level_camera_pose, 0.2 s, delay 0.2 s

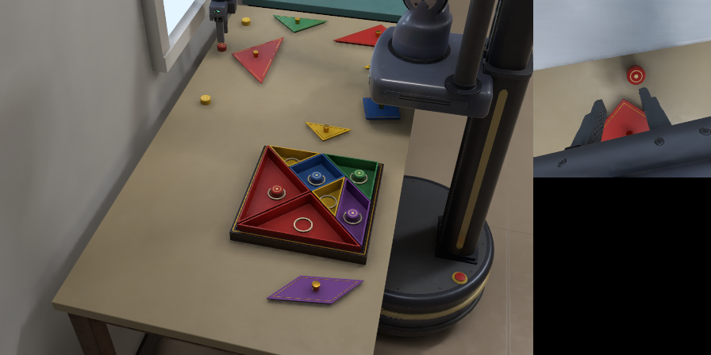R -152 1001 1709, -1 100 0, 14 0 99, 46. Base. Camera 1075, -1 68 73, 100 2 0
R462750677499600500514500599046 B500500500

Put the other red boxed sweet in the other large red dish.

R460755684499600500514500599046
